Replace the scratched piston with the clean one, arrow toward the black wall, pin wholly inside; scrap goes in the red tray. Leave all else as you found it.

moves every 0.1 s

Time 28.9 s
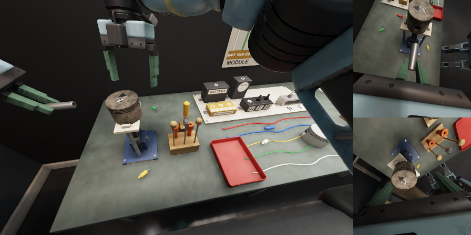C546 R468541322492597477594500466110e536503293 L415553310563577511517500401019e363515229 E491546

R488501494500518500500
R488501494500518500500
R489501494500518500500
R490501494500519500500
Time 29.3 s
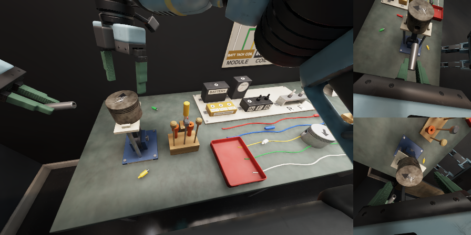C546 R463542319487597480581499441110e536501292 L415553310563577511517500401019e363515229 E491546

R490500494500519500500
R489501495500518500500
R489501495501517500500
R490501494500516500500
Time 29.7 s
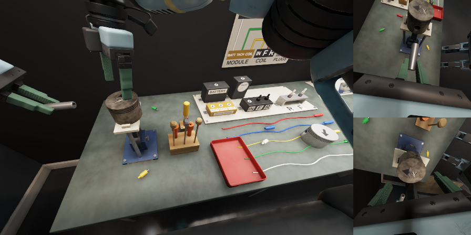C546 R458542317482597485562500421110e537498291 L415553310563577511517500401019e363515229 E491546

R494500496500511501500
hold
R500500501500501500500
R500500500
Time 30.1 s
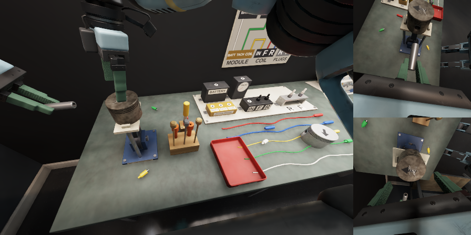C546 R457542316480597486556500417110e537497290 L415553310563577511517500401019e363515229 E491546

hold
hold
hold
R503511501
R505522501
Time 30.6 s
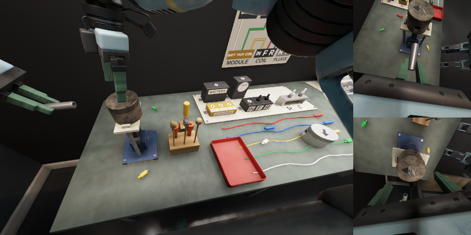C546 R458544316480597486556500417110e538497291 L415553310563577511517500401019e363515229 E491546

R504529501
R501529501
R500524500
R500516499
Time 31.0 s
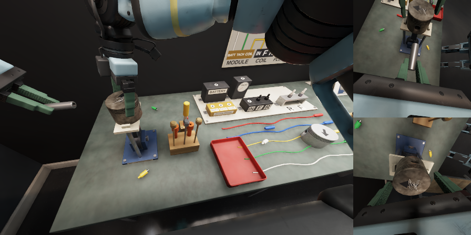C546 R459556317480597486556500417110e541501294 L415553310563577511517500401019e363515229 E491546

R500508500
hold
hold
R500499499500500500460
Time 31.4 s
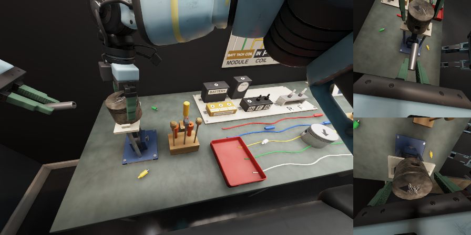C546 R459558317480597486556500417110e541501294 L415553310563577511517500401019e363515229 E491546

R500499499500500500460
R500500500500500500460
R501500499500499500460
R500500499500499500490
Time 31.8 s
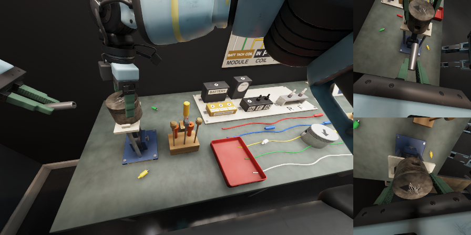C546 R459558317480597486556500417089e541501294 L415553310563577511517500401019e363515229 E491546

R500500499500500500490
R500500499500500500490
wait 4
R500491500
R500481500
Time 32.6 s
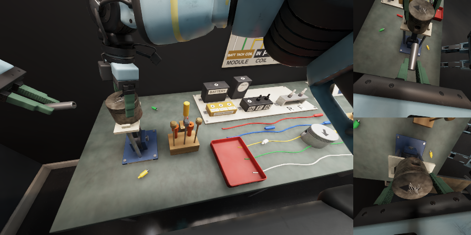C546 R459557317480597486557500418089e541501294 L415553310563577511517500401019e363515229 E491546

R500466500
R504459498500499500500
R521470489500495500500
R540487480500490500500e547488504
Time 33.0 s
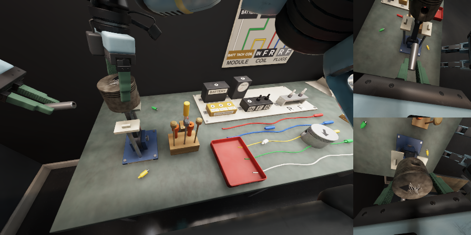C546 R462543315481597486559500420089e544495291 L415553310563577511517500401019e364515229 E491546

R550496475500488501500e558501512
R551499475500488500500e556508511
R549503475499487500500e551508506
R548506475499487500500e549514505
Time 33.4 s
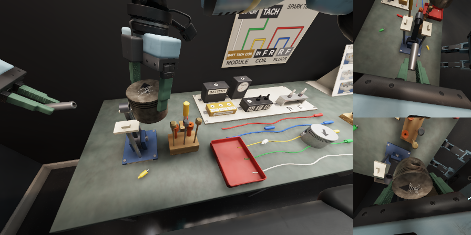C546 R484543304483597483573501432089e568497295 L415553310563577511517500401019e363515229 E491546

R549511477499487500500e548518504
R550514479499487500500e547516499
R549518482500487499500
R549523485500487499500
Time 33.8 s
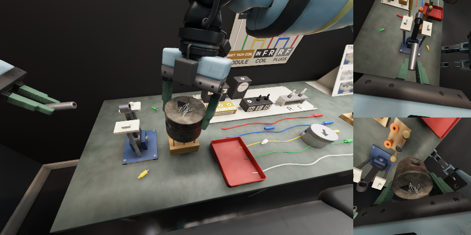C546 R505549295487597480585501448089e588504295 L415553310563577511517500401019e363515229 E491546

R548526489499487500500
R547528493499488500500
R546531496500488499500
R544532498500487499500
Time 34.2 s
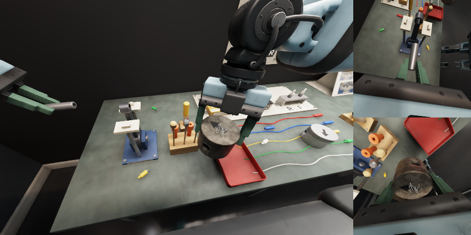C546 R526562292491597478594500465089e607515290 L415553310563577511517500401019e363515229 E491546

R542534501499487500500e532524485
R540536503499488500500e531523483
R539538504500488500500e527525483
R537539505500487500500e525525483
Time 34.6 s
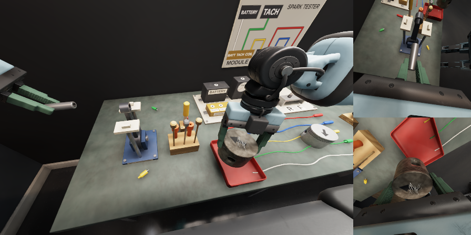C546 R544578293496597476599500483089e620526283 L415553310563577511517500401019e363515229 E491546

R534538505500488499500e519520485
R530535506500489499500
R519523504500493500500
R508508502
